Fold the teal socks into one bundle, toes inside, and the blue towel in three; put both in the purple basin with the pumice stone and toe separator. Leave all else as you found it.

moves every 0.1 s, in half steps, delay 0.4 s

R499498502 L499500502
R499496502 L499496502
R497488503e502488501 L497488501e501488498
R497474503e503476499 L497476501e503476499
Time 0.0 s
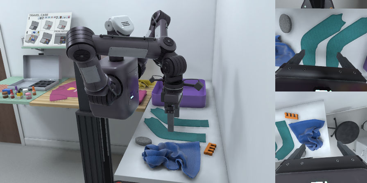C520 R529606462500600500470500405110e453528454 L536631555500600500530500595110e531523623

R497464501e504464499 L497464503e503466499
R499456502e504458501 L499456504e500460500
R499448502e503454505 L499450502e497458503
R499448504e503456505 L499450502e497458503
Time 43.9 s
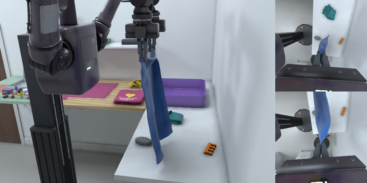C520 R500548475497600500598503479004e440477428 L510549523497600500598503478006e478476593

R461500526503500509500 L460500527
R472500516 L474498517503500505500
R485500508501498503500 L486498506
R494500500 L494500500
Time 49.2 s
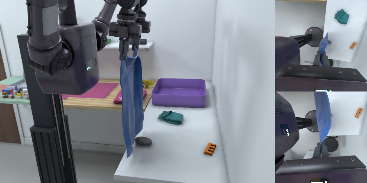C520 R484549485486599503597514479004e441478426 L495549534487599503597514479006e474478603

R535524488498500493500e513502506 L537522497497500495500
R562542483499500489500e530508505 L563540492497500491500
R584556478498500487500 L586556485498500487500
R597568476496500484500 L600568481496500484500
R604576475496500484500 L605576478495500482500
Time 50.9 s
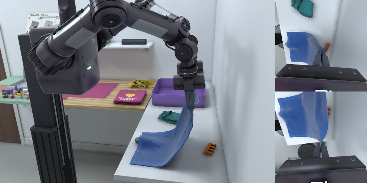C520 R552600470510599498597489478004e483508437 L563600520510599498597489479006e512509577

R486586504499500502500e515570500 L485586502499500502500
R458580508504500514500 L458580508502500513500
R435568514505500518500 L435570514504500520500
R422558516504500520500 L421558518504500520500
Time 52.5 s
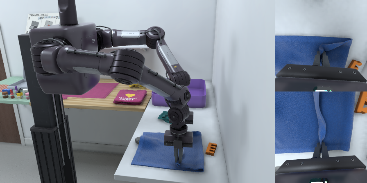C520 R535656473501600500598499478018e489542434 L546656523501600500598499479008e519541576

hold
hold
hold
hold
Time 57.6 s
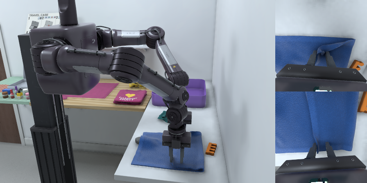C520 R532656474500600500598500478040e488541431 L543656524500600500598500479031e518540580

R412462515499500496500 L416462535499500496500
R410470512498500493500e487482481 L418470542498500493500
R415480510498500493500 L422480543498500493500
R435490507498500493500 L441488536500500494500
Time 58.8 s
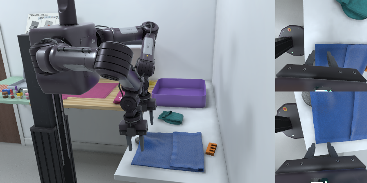C520 R493645481508600498597492478040e482535420 L506645540508600498597492479040e513536602

R501500498
hold
hold
hold
R495516503500502500500 L494518498500498500500
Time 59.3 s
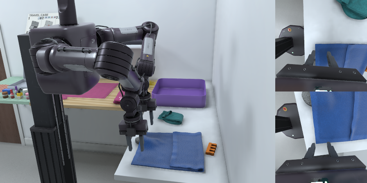C520 R493645480508600498597492478040e481535420 L506645540508600498597492479040e513536602

R493538502499504502500 L490538497502494501500
R493558502501504503500 L491556495501494503500
R495564503501504503500e508542515 L491564495499494502500
R495550503502504501500e508530515 L492552498e498544493
R497530503500502500487e504518508 L494530498500498500487e496538499
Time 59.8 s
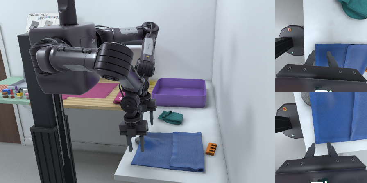C520 R493648481507600498597492477040e482538421 L505648539507600498598493480040e514539600

R497512501e499516497 L498512499
R500512500500500500490e495520494 L501510498500500500490
R503512499 L503510499
R507512498 L509510499500500500490
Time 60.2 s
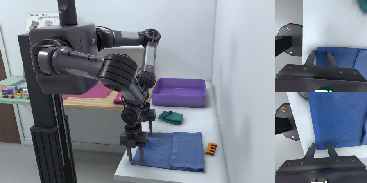C520 R492659481506600498597494475040e484545423 L504660538506600499598494484039e514548599

R512512495499500497490 L507510498499500502490
R510512495501500498490 L509510499499498502490
R513512493501502498490 L513510498500498500490
R513512493499502497490 L508510500499500502490
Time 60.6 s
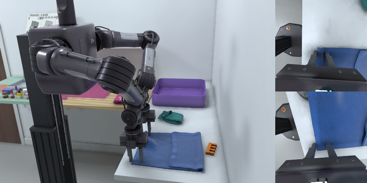C520 R492659481505600499597495475028e483546422 L505660538507600499598493483029e514548599

R508512494499500497490 L504510501499500502491
R504512495499500497490 L502510501502500501491
R504512495499500497490 L499510502501500503492
R501512496498500499492 L495512503501500503495
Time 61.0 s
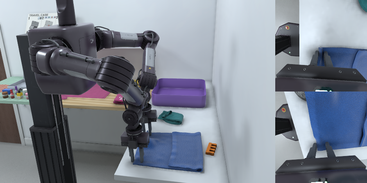C520 R494659481505600499597495474021e483546422 L506660538507600499598493484018e514548599

R499512497498502499494
R499512497500502500495
R499512496500500500500 L495512503
hold
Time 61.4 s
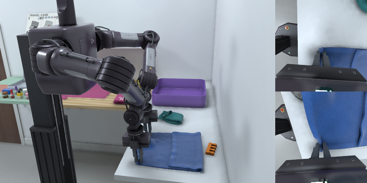C520 R495659481506600499597494475009e483546422 L507659538507600499598493484006e514548599

hold
R504496495 L499496502
R511476493 L506476502
R527448494501500503500 L526448498499500504490
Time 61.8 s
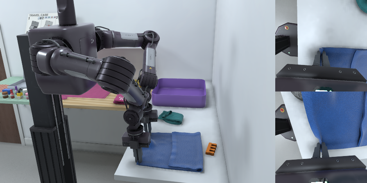C520 R495659481506600499597494475005e483546422 L507659538507600499598493484006e514548598

R542424492e496446492 L542424492499500504500
R559420487501500504500 L560420489501500503500
R576430484501500504500 L577430486503500503500
R594448481501500504500 L593448483502500507500e508466473
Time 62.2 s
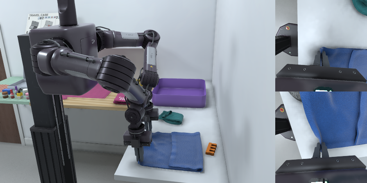C520 R499654480505600499597495474005e482543421 L510654537505600499599495484005e514545600

R603466477500500506500 L602466481500500506500e511476464
R605492478501500504500 L606492482e514496454
R605514480 L603514484e516512440
R598532480 L596530486e516524436
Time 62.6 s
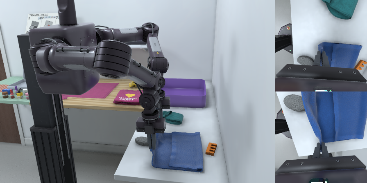C520 R515639476502600499597498474004e482533421 L527639534502600500599498484004e514535599

R592540480500500494500 L591538484499500496500e514532435
R574550483497500482500 L575550488499500489500e511538445
R556556488495500475500 L555558492496500484500e505538464
R534548492495500475500 L535548494496500484500e500536481
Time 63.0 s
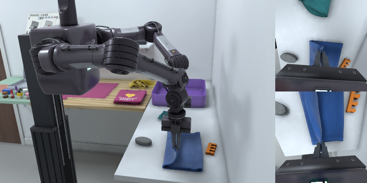C520 R539641471500600500597500474004e488535430 L550641530500600500599500484004e517536588

R521534494496500480524 L522534496498500487524e498526487
R509520497497500489500 L509520499
hold
L498498499499498497500
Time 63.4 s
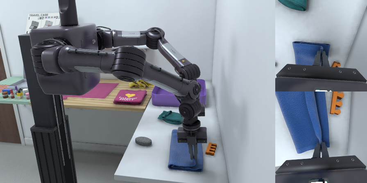C520 R553652468514599497596486475004e490542435 L564652528509600498598491483004e518543580

L497498501
hold
hold
hold
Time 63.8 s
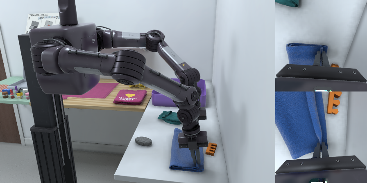C520 R554654468518598496595481475014e490544435 L566655528512599498598488484012e518545579

hold
hold
hold
hold
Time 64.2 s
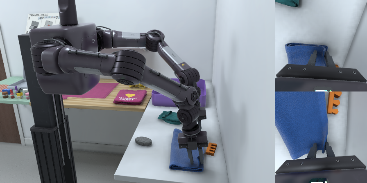C520 R554654468518598496595481475028e490544435 L566655528512599497598488484028e518545580

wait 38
R498498499 L500498500
R509498499 L509498499
R520498496501500498509 L520498496500500500509
R533490494 L533490494
R538480491500502500519 L538480493500504500519
R522466496502514501500 L520466496503516499500
R499456504504530499527 L498456499505530497528
